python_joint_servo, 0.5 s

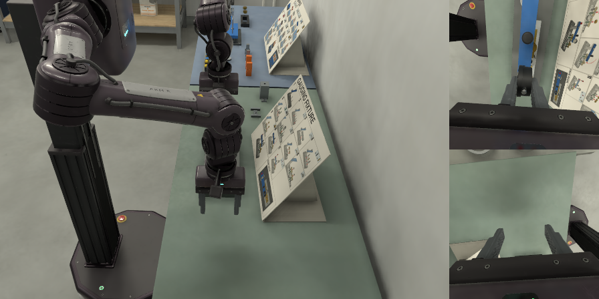R joints 111 76 -129 104 -71 0 26, 412 -416 1043, 0 0 -100, -100 0 0, 70. L joints 106 -2 -111 95 -67 14 97, 396 -74 1096, 0 0 -100, 100 0 0, 21. Torso joints 903. Base. Camera 421 -1049 1754, 0 77 -64, 100 2 3
right.servo_j([1.940, 1.325, -2.257, 1.811, -1.233, 0.003, 0.453])
right.gripper.move(0.070)
left.servo_j([1.858, -0.031, -1.934, 1.666, -1.176, 0.249, 1.699])
left.gripper.move(0.021)
torso.move(0.903)
base.move(0.000, 0.000, 0.000)

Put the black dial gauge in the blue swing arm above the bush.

left.servo_j([1.832, -0.038, -1.952, 1.654, -1.162, 0.227, 1.693])
left.gripper.move(0.000)
